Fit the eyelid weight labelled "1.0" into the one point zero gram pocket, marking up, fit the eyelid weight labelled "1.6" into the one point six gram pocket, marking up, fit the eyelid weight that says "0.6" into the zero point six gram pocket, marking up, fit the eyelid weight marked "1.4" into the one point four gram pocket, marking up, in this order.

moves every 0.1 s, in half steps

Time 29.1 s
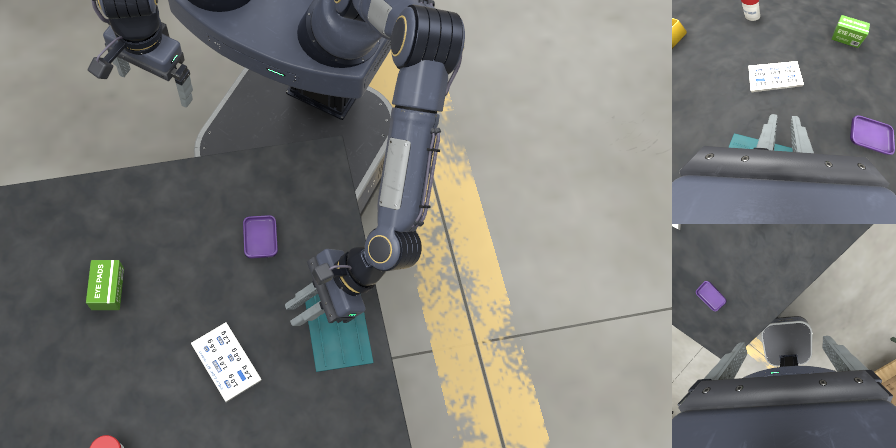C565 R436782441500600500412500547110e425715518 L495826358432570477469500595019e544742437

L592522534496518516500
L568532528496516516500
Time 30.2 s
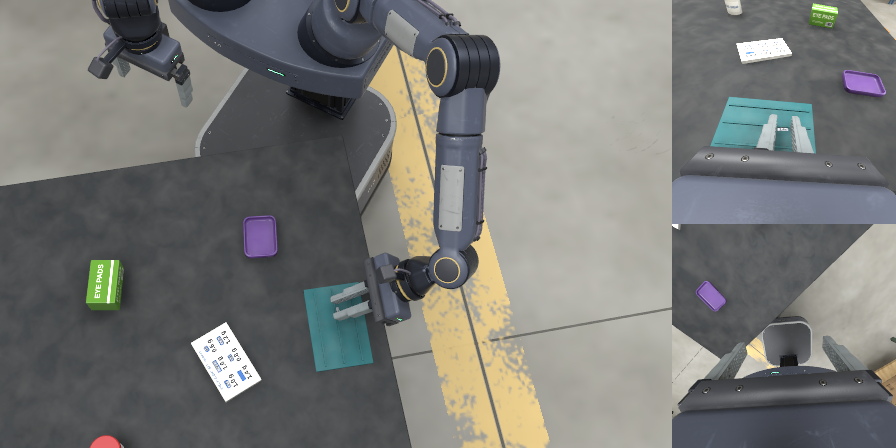C565 R436782441500600500412500547110e425715518 L511836364420559487483500599019e557753434

L500510502
L500508502
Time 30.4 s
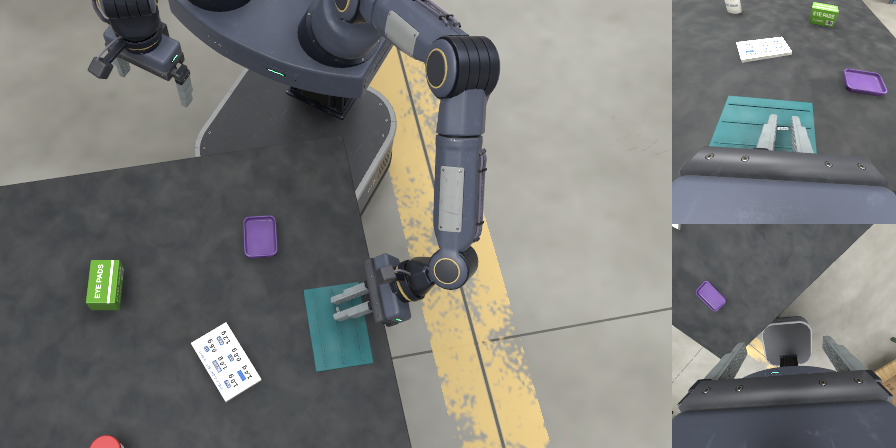C565 R436782441500600500412500547110e425715518 L511837364420559487483500599019e557754433

L500502502
hold
hold
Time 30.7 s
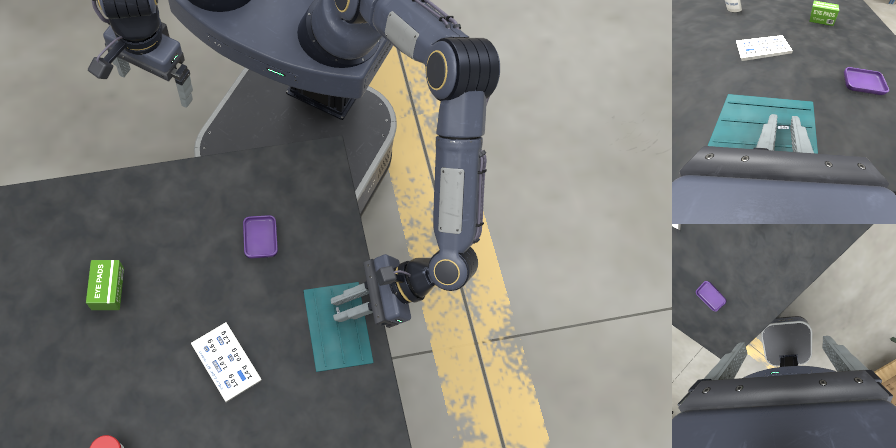C565 R436782441500600500412500547110e425715518 L511838364420559487483500599019e557754433

hold
L498500502
L498504502
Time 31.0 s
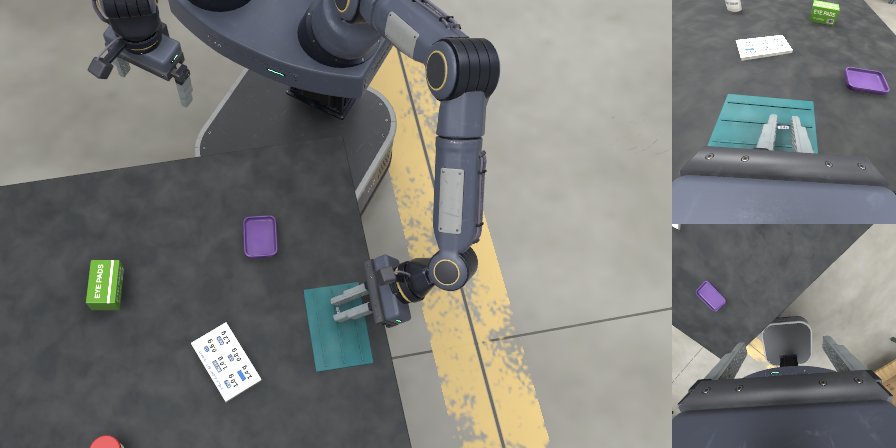C565 R436782441500600500412500547110e425715518 L511838364420559487483500599019e557754433

hold
L500500504
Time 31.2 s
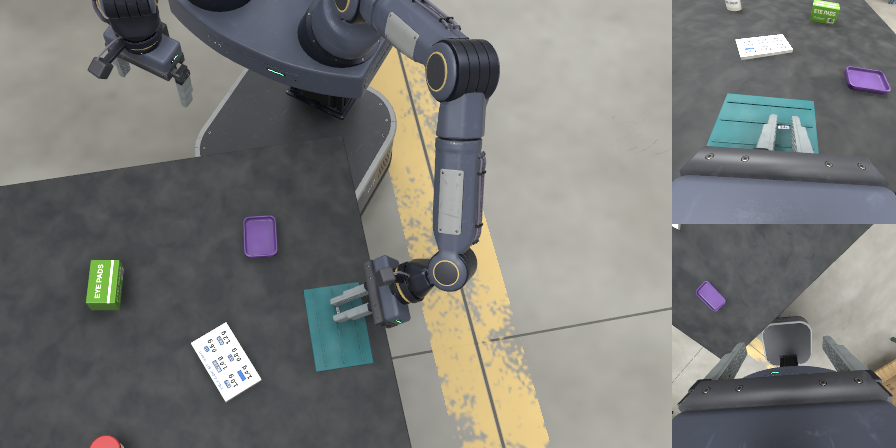C565 R436782441500600500412500547110e425715518 L511839364420559487483500599019e557755433

L500500504
hold
L500500502
hold
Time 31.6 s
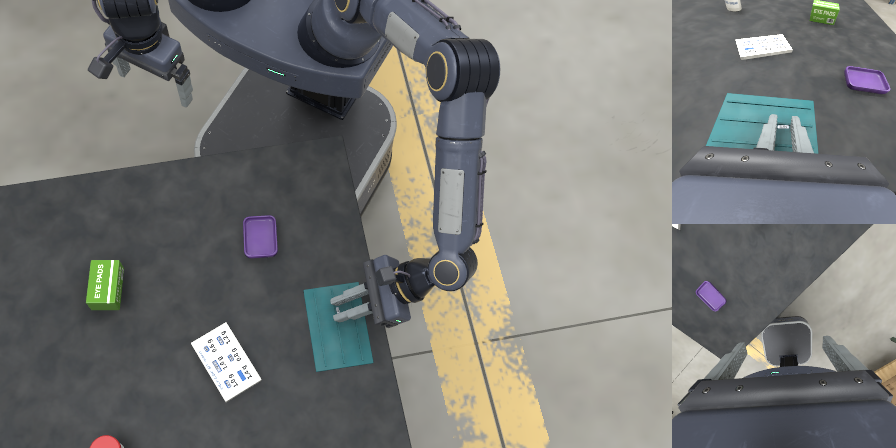C565 R436782441500600500412500547110e425715518 L511839364420559487483500599019e557755433

L500500502500500500496
hold
hold
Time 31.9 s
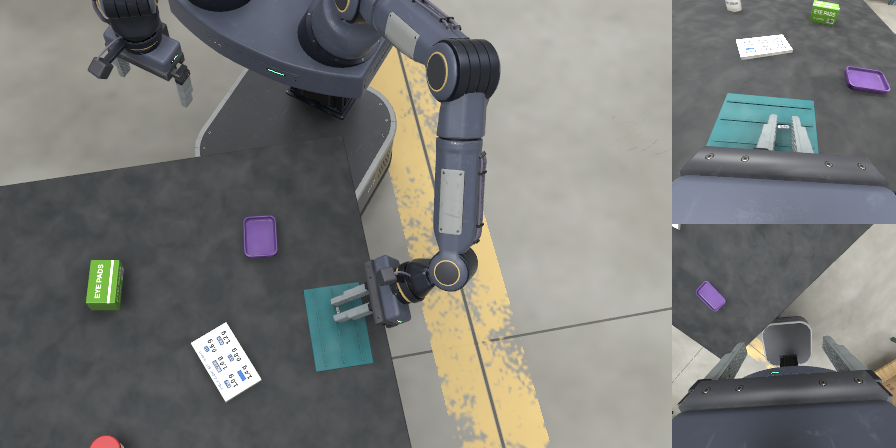C565 R436782441500600500412500547110e425715518 L511839364420559487483500599018e557755433

hold
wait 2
L500496504
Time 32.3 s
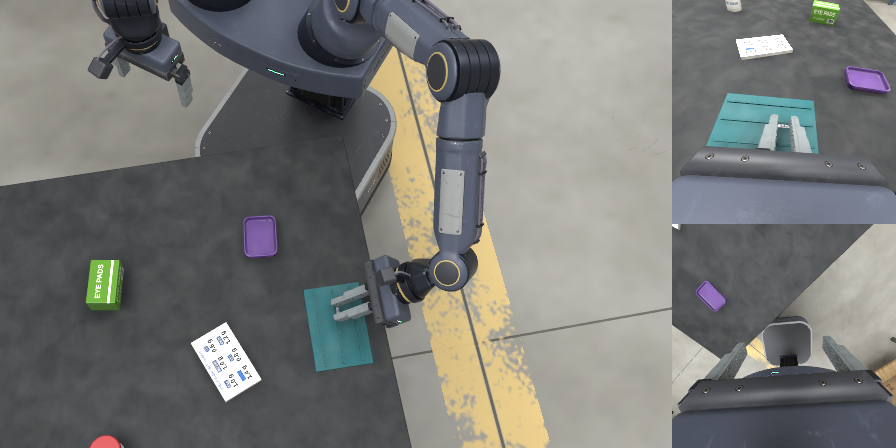C565 R436782441500600500412500547110e425715518 L511839364420559487483500599017e557755433

L500490504
L500480502
